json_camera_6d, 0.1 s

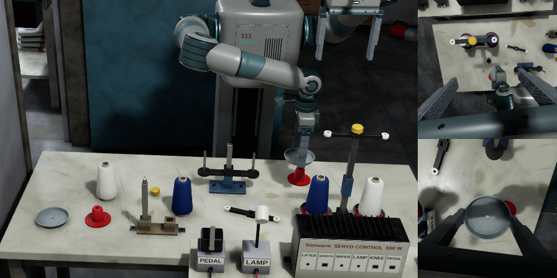R 288 51 1986, -3 87 50, 1 -50 87, 96. L 361 -225 1667, -4 86 51, -100 1 -10, 128. Base. Camera 1169, 4 -86 -50
{"right": {"position": [0.288, 0.051, 1.986], "rotation": [-0.999, -0.032, -0.006, 0.011, -0.499, 0.867], "gripper": 0.096}, "left": {"position": [0.361, -0.225, 1.667], "rotation": [0.088, 0.507, -0.857, -0.995, 0.011, -0.096], "gripper": 0.128}, "base": [0.000, 0.000, 0.000]}

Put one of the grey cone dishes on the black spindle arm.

{"right": {"position": [0.225, 0.022, 1.969], "rotation": [-0.999, -0.039, -0.010, 0.011, -0.505, 0.863], "gripper": 0.092}, "left": {"position": [0.361, -0.225, 1.667], "rotation": [0.088, 0.507, -0.858, -0.995, 0.012, -0.095], "gripper": 0.128}, "base": [0.000, 0.000, 0.000]}
